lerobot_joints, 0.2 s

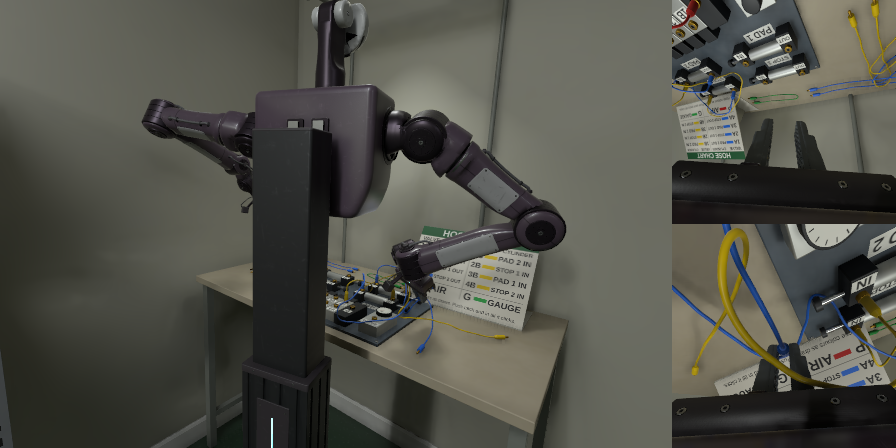R joints 18 56 -97 124 67 -63 -115, 336 -202 952, 62 -14 -78, 49 84 24, 11. L joints 51 106 -76 120 -24 18 65, 429 349 1127, 50 -50 -71, 71 71 1, 24. Torso joints 912. Base. Camera -699 -360 1339, 90 40 -16, 41 -91 4
{"right_j1.pos": 18.4, "right_j2.pos": 55.6, "right_j3.pos": -96.7, "right_j4.pos": 123.9, "right_j5.pos": 67.1, "right_j6.pos": -63.0, "right_j7.pos": -114.6, "right_grip.pos": 10, "left_j1.pos": 50.8, "left_j2.pos": 105.9, "left_j3.pos": -75.5, "left_j4.pos": 120.2, "left_j5.pos": -24.2, "left_j6.pos": 18.2, "left_j7.pos": 65.4, "left_grip.pos": 21, "t1.pos": 911.8, "forward.pos": 0.0, "left.pos": 0.0, "turn_left.pos": 0.0}

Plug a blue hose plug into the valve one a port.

{"right_j1.pos": 15.4, "right_j2.pos": 61.5, "right_j3.pos": -88.4, "right_j4.pos": 129.6, "right_j5.pos": 47.5, "right_j6.pos": -64.2, "right_j7.pos": -95.7, "right_grip.pos": 0, "left_j1.pos": 50.8, "left_j2.pos": 106.0, "left_j3.pos": -75.5, "left_j4.pos": 120.2, "left_j5.pos": -24.2, "left_j6.pos": 18.2, "left_j7.pos": 65.4, "left_grip.pos": 21, "t1.pos": 911.9, "forward.pos": 0.0, "left.pos": 0.0, "turn_left.pos": 0.0}
